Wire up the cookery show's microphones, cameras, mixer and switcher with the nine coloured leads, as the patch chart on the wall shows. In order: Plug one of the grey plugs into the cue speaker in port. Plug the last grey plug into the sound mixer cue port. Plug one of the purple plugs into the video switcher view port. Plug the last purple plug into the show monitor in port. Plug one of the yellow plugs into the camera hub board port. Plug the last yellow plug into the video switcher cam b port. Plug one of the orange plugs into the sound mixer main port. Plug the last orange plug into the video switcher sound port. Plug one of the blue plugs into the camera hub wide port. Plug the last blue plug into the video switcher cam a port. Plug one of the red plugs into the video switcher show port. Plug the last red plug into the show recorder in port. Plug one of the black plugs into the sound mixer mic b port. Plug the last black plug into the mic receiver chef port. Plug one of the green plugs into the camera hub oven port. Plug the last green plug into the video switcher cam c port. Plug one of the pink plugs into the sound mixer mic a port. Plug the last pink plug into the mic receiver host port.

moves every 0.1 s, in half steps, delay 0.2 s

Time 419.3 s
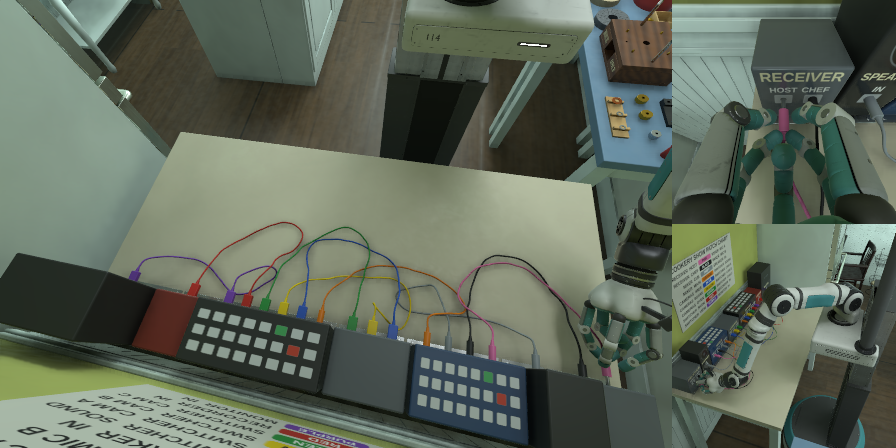C566 R621669250481555419452567556023t500472646i527491647m505508644r512483593l491498644e605545342

R494494476
R494494472497502499500m495491494l510502494
R492496473m495491494l510502494
R493500479l510503494
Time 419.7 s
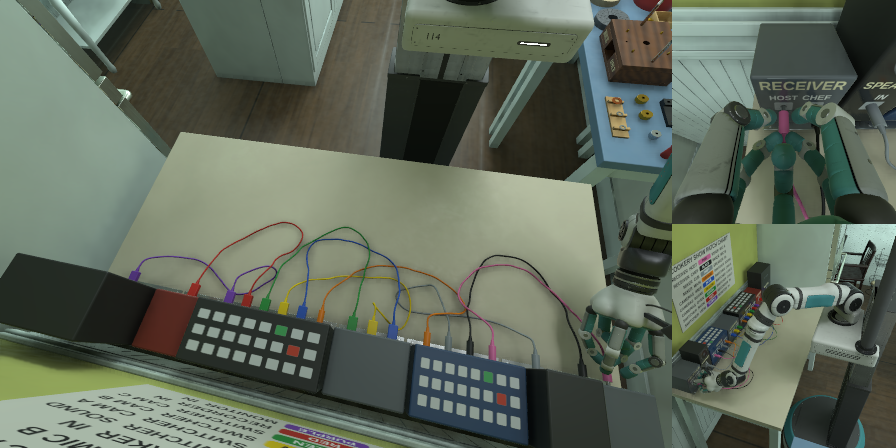C566 R620668247481555419452567557024t500472646i527491647m504510644r512483593l490500644e604546341

R495498491m494491494
R498498496
R499500503
R499500507
